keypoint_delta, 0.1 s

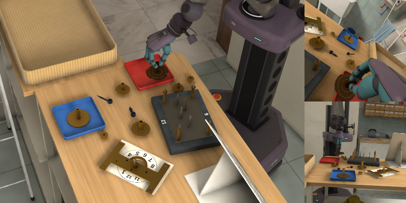R 73 1247 1324, 0 100 0, -96 0 -27, 4, tips 15 35 124, 24 54 125, 6 54 125, -10 43 56, -22 42 51. Camera 1363, 3 74 67, 100 -4 0

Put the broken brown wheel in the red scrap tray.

R479531547496499498505499500t498514496i498494498m500492496r500500500l500500500
